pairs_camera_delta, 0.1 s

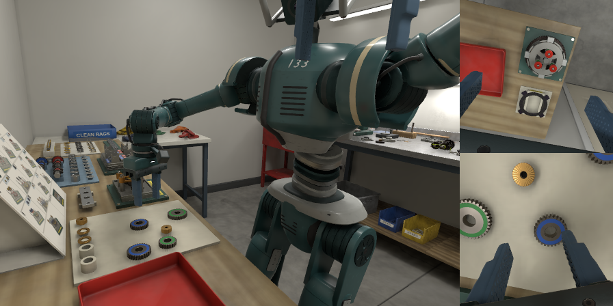R -227 123 742, -3 97 23, -51 18 -84, 53. L 128 -122 305, -3 97 23, 51 21 -83, 110. Base. Camera 379, 3 -97 -23

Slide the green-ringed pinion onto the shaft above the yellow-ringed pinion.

R: position x=+33 y=+26 z=-35 rotation rx=+0.1 ry=-0.9 rz=-0.3 | L: position x=+0 y=+0 z=+0 | base forward=+0 left=+0 turn_left=+0.0
